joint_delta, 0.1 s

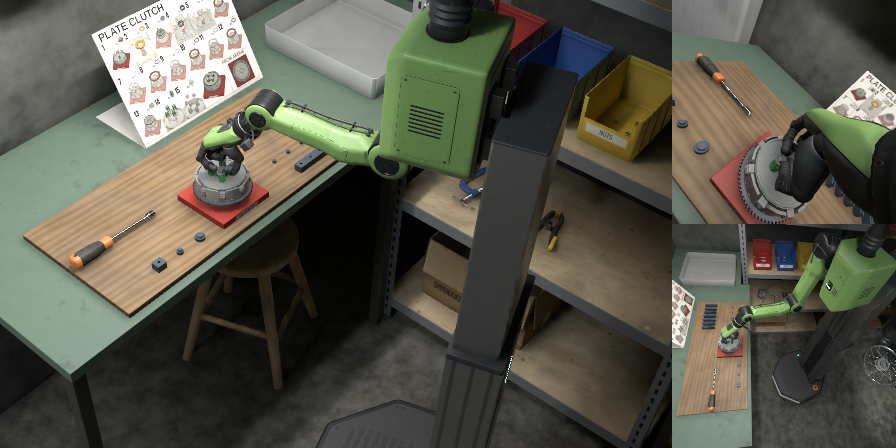R joints 11 1 88 -62 1, 554 -162 964, 0 0 -100, 100 -2 0, 4, tips 15 33 106, 22 59 108, 6 45 70, -10 41 62. Torso joints 928. Base. Camera -223 1238 2317, 24 -68 -69, -93 -37 4

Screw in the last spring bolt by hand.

R500500500500500497t494501500i505496500m500500499r500500499 B500500500
